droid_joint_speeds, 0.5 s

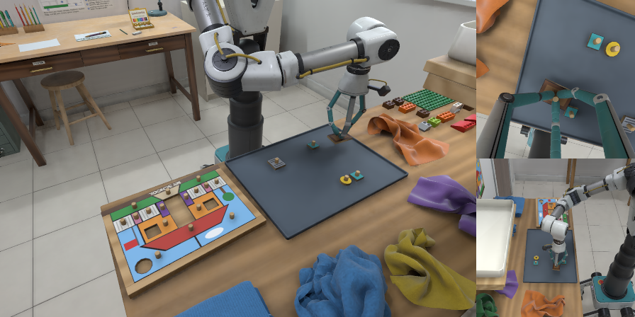R joints 57 15 -67 92 -124 101 -10, 455 65 788, 0 0 -100, -23 -97 -1, 7, tips 0 -9 198, 8 4 198, -9 5 198. Torso joints 349. Base. Camera 912 -581 1288, -66 39 -64, 52 86 -1

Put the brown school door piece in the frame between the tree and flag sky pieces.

[-0.17, 0.54, 0.22, 0.31, 0.07, -0.03, 0.28, 1.00, 0.000, 0.000, 0.000, 0.000, 0.000, 0.000, 0.000, 0.000, 0.000, 0.002, 0.000, 0.000, 0.000]
